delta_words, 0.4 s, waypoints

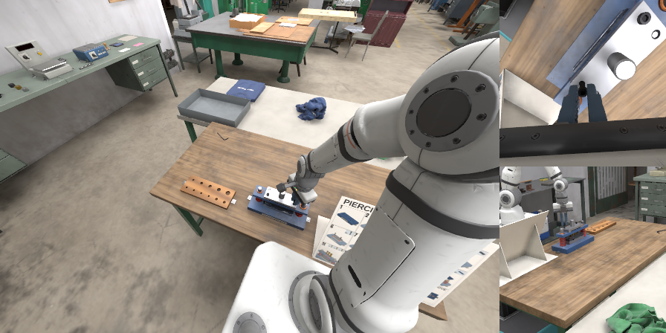R 184 611 308, 0 100 1, -39 -1 92, 11. Base. Camera 766, 0 78 62, 100 0 0

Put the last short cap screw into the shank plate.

R down 10 close 11 B500500500
